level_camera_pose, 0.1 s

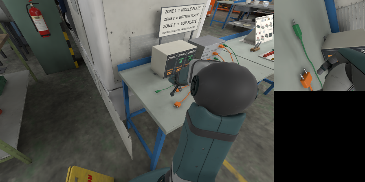R 264 519 614, 50 83 23, -41 0 91, 28, tips 15 17 124, 15 77 125, 6 43 74. Base. Head -15 42. Camera 575, 0 67 74, 100 0 0
R566630404550583523459500591028t500500500i500500500m500500500 B500500500 E500500

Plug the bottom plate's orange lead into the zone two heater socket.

R565630403551583523457501590028 E501499
